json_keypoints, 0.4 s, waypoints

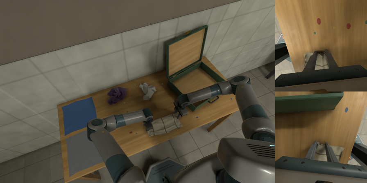R 495 -216 14, 0 0 -100, -100 0 0, 36. L 495 67 15, 0 1 -100, 100 0 0, 37. Base. Camera 139 231 1168, 52 -16 -84, -36 -93 -4
{"right": {"points": [495.3, -215.7, 134.1, 523.6, -215.7, 14.2, 467.4, -215.4, 14.1]}, "left": {"points": [494.7, 66.6, 134.6, 523.0, 67.2, 14.6, 466.1, 67.4, 14.6]}, "base": [0.0, 0.0, 0.000]}

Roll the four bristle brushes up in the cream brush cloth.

{"right": {"points": [494.3, -215.6, 134.1, 520.4, -215.3, 14.3, 470.1, -215.1, 13.9]}, "left": {"points": [494.8, 66.2, 134.8, 520.0, 66.8, 14.8, 469.0, 67.0, 14.9]}, "base": [-0.1, 0.0, 0.000]}
